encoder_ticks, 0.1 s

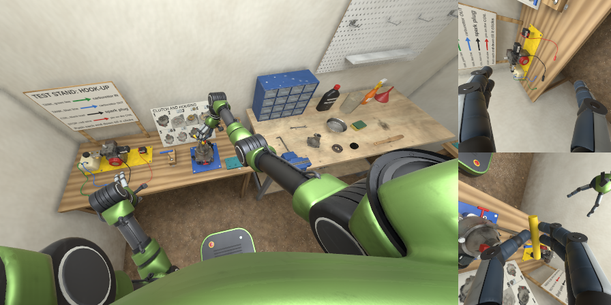R joints -12 48 43 13 -97 -111, 637 32 1144, -46 67 -58, -33 48 81, 12, tips 0 -15 146, 12 14 147, -12 14 147. L joints 26 -15 134 0 -109 0, 426 386 1147, 69 33 -65, -58 -28 -76, 126, tips 0 75 145, 12 -74 147, -12 -74 147. Torso joints 842. Base. Head -12 58. Camera 102 -13 1833, 52 -11 -85, -21 -98 0
1910,2595,2543,2199,949,781,12,0,-15,146,12,14,147,-12,14,147,2340,1874,3578,2049,805,2048,126,0,75,145,12,-74,147,-12,-74,147,842,0,0,2048,1912,2709

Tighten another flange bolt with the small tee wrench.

1910,2595,2541,2199,949,781,0,0,-12,145,12,10,146,-12,12,146,2340,1874,3578,2049,804,2048,126,0,75,145,12,-74,147,-12,-74,147,842,0,0,2048,1912,2709
